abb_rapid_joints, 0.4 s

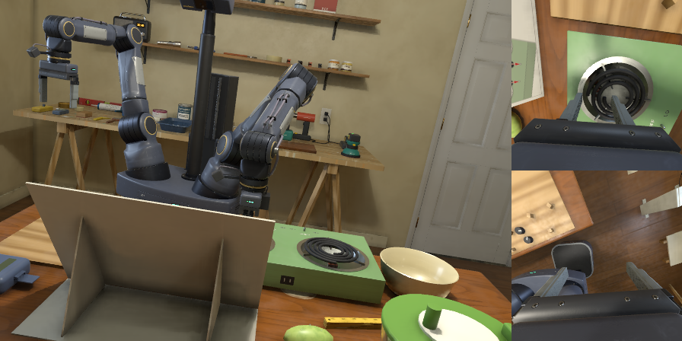R joints 1 -9 0 99 -20 89 -1, 322 -318 311, 0 0 -100, 1 -100 0, 110. L joints 45 26 30 94 -36 62 -72, 439 408 102, 0 0 -100, -95 -32 0, 53. Torso joints 433. Base. Camera 1312 705 502, -92 -31 -25, -35 93 14
T_ROB_R: MoveAbsJ [1.0,-8.8,0.2,99.1,-19.9,89.4,-1.2], vmax, fine, tool0;
T_ROB_R: g_MoveTo 110.0;
T_ROB_L: MoveAbsJ [44.7,25.7,29.5,94.3,-36.3,61.6,-72.5], vmax, fine, tool0;
T_ROB_L: g_MoveTo 53.2;
Set_torso [432.6];
Set_base [0.0,0.0,0.0];

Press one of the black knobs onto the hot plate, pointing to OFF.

T_ROB_L: MoveAbsJ [37.7,19.7,30.0,101.1,-33.6,62.7,-56.7], vmax, fine, tool0;
